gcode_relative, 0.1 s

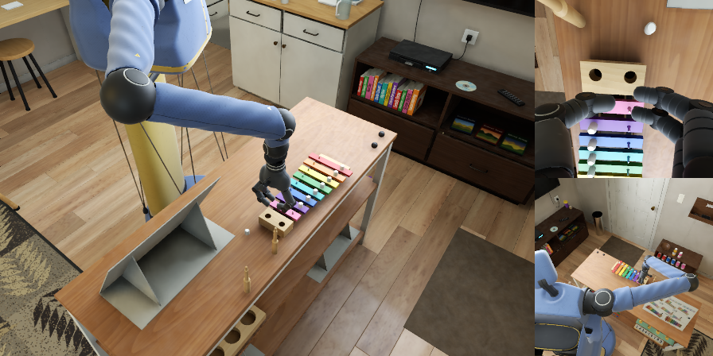R 558 -531 83, 0 -1 -100, -89 45 -1, 22, tips 0 -23 159, 15 22 160, -15 22 160. Base. Camera 700 -1465 1131, -13 71 -70, 98 18 1

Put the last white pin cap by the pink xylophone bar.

G91 G1 X-15.6 Y-14.0 Z-3.3 A0.0 B0.0 C0.0 S22.0
M100 (thumb) 0.0 0.3 -1.0
